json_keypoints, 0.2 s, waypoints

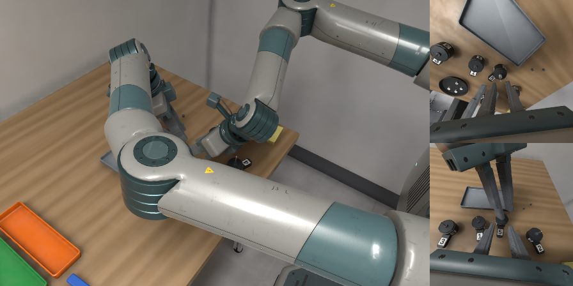R 614 25 69, 63 -11 -77, -17 -99 0, 37. L 665 15 85, -31 -27 -91, 66 -75 0, 25. Camera 297 542 726, 31 -62 -72, -86 -50 6
{"right": {"points": [538.6, 37.5, 160.8, 619.2, 53.0, 68.6, 609.6, -3.5, 68.6]}, "left": {"points": [701.4, 47.2, 194.9, 679.5, -2.1, 85.3, 649.8, 31.8, 85.3]}}

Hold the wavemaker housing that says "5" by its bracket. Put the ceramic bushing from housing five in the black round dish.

{"right": {"points": [545.7, 37.0, 128.8, 626.4, 50.3, 37.0, 617.5, -2.7, 37.2]}, "left": {"points": [701.6, 47.6, 179.3, 679.1, -0.9, 69.7, 650.7, 31.5, 69.7]}}
